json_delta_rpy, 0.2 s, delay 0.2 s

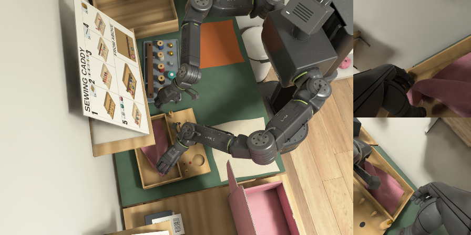R 594 35 148, 3 1 -100, 100 7 3, 59, tips 13 4 105, 17 75 106, 3 75 105, -11 76 102, -23 77 91. L 682 241 41, 30 16 -94, -83 -44 -34, 49, tips 13 -11 105, 18 -72 106, 3 -71 105, -10 -71 102, -23 -72 92. Base. Camera 674 594 1458, -7 -35 -93, -95 30 -4

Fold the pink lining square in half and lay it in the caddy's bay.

{"left": {"position": {"x": 1.1, "y": -0.4, "z": 0.0}, "grip": 0.45, "thumb": {"thumb_x": 0.0, "thumb_y": -2.8, "thumb_z": -0.5}, "index": {"index_x": 0.0, "index_y": 1.9, "index_z": -0.5}}}
